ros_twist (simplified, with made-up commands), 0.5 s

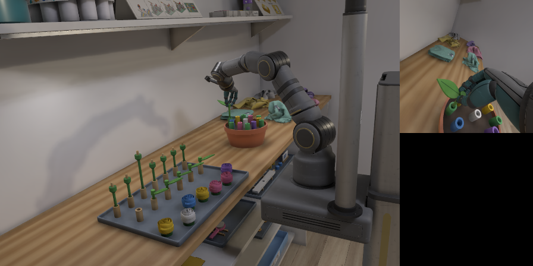R 519 -324 183, 28 -13 -95, -28 -96 5, 8, tips 13 28 105, 20 48 106, 6 49 105. Base. Camera -167 1029 524, 51 -81 -30, -85 -51 -8

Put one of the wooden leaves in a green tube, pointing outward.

twist: {linear: {x: 0.000, y: -0.001, z: -0.018}, angular: {x: 0.00, y: 0.00, z: 0.00}}
gripper: {position: 0.000}
thumb: {thumb_x: 0.000, thumb_y: 0.000, thumb_z: 0.000}
index: {index_x: 0.000, index_y: 0.000, index_z: 0.000}
middle: {middle_x: 0.000, middle_y: 0.000, middle_z: 0.000}
cmd_vel: {linear: {x: 0.000, y: 0.000}, angular: {z: 0.000}}
